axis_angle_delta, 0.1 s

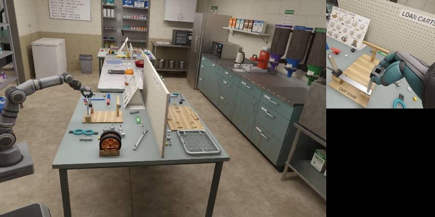R 592 128 224, 21 44 -87, 91 -41 1, 23, tips 13 20 105, 18 56 105, 4 56 106. Base. Camera 100 -1481 831, 55 74 -38, 82 -56 8

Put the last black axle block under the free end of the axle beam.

position: 0.3 0.7 -0.9; rotation: -0.65 -0.38 0.66 0.6; gripper: 0.8; thumb: 0.1 1.5 -0.4; index: -0.1 -1.0 -0.3; middle: 0.0 -0.5 -0.1
base: 0.0 0.0 0.0
